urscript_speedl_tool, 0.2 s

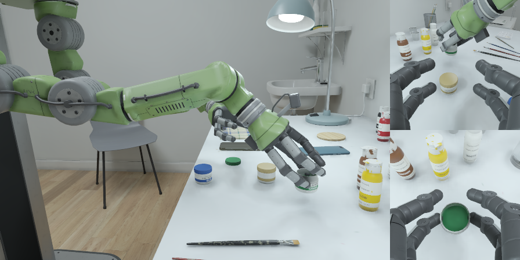R 220 231 513, 67 68 -30, -41 0 -91, 30, tips 18 -23 147, 18 23 147, -18 25 147, -18 -26 147. L 119 195 709, 37 21 -91, -92 0 -38, 51, tips 18 34 146, 18 -33 146, -18 -34 146, -18 34 146. Camera 309, -1 26 97, 100 5 0

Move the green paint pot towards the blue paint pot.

speedl(in_tool([-0.121, 0.013, -0.139, 0.06, 0.01, -0.05]), a=5) # right
rq_move(195) # right
set_thumb([0.000, 0.000, 0.000]) # right
set_index([0.000, 0.000, 0.000]) # right
set_middle([0.000, -0.006, -0.001]) # right
set_ring([0.000, 0.005, -0.005]) # right
speedl(in_tool([0.000, 0.000, 0.000, 0.00, 0.00, 0.00]), a=5) # left
rq_move(152) # left
set_thumb([0.000, 0.000, 0.000]) # left
set_index([0.000, 0.000, 0.000]) # left
set_middle([0.000, 0.000, 0.000]) # left
set_ring([0.000, 0.000, 0.000]) # left
